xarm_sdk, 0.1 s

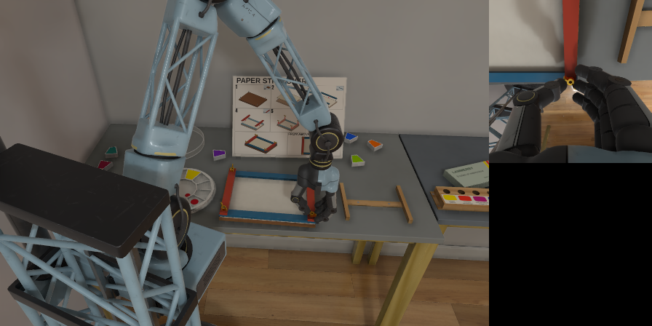R 446 -271 70, 1 0 -100, 25 -97 0, 12, tips 0 -19 176, 30 16 178, 0 16 178, -30 16 178. Base. Camera -348 -398 864, 72 31 -62, 40 -92 0
arm.set_servo_cartesian([446.1, -271.4, 69.7, -179.9, -0.4, 14.3])
arm.set_gripper_position(65)
arm.move_thumb(0.0, -18.6, 176.1)
arm.move_index(30.3, 16.0, 178.1)
arm.move_middle(0.0, 16.4, 178.1)
arm.move_ring(-30.3, 15.7, 178.0)
base.move(0.0, 0.0, 0.0)

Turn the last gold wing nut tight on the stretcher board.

arm.set_servo_cartesian([446.5, -270.5, 69.6, -179.9, -0.4, -11.7])
arm.set_gripper_position(55)
arm.move_thumb(0.0, -18.3, 175.3)
arm.move_index(30.3, 16.5, 177.7)
arm.move_middle(0.0, 14.8, 177.5)
arm.move_ring(-30.3, 16.0, 178.1)
base.move(0.1, 0.0, 0.0)
